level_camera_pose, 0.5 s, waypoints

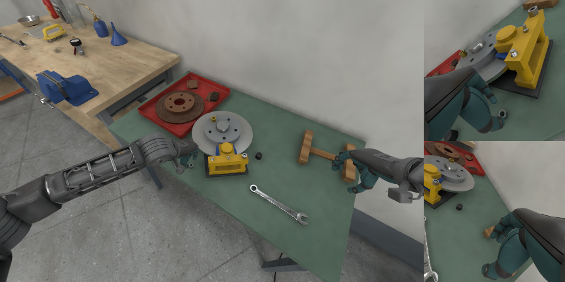R 365 436 208, 1 100 0, -9 0 100, 51, tips 15 14 124, 23 80 125, 6 80 125, -10 40 66. L -82 582 346, 0 100 0, -57 0 -83, 16, tips 15 -25 124, 15 -69 125, 6 -43 74, -10 -40 66. Base. Camera 624, 0 79 61, 100 0 0
R591609302501600500491500600051t500500500i500500500m500500500r500500500 L479645336500600500443500417016t500500500i500500500m500500500r500500500 B500500500

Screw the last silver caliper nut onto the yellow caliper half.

Ri500501500m500501500r500500499 L479654336500600499443499418016
